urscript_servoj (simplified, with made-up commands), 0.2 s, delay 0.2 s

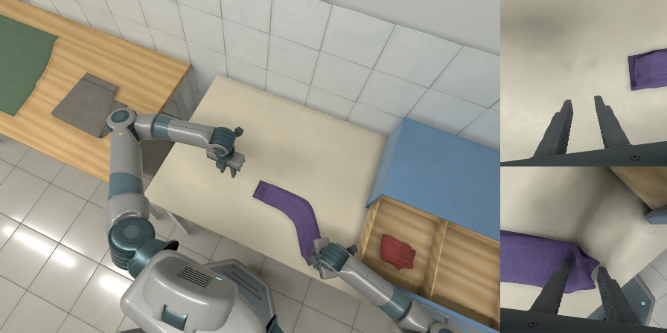R joints 59 51 -87 138 57 -85 -48, 399 -198 16, 9 8 -99, -71 -70 -12, 46. L joints 67 53 -72 129 78 -97 82, 469 252 112, 1 0 -100, 16 -99 0, 36. Torso joints 701. Base. Camera 121 -89 1264, 33 23 -92, 57 -82 0
right: servoj([1.0317, 0.8958, -1.5102, 2.4109, 0.9940, -1.4867, -0.8416])
right: rq_move(163)
left: servoj([1.1670, 0.9252, -1.2629, 2.2486, 1.3581, -1.6975, 1.4335])
left: rq_move(183)
set_torso([0.701])
set_base([0.000, 0.000, 0.0000])

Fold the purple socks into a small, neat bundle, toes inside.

right: servoj([1.0169, 0.8843, -1.5029, 2.3896, 0.9509, -1.4413, -0.8498])
right: rq_move(209)
left: servoj([1.1035, 1.2171, -1.2230, 2.2992, 1.3858, -1.6023, 1.2137])
set_base([0.000, 0.000, -0.0004])
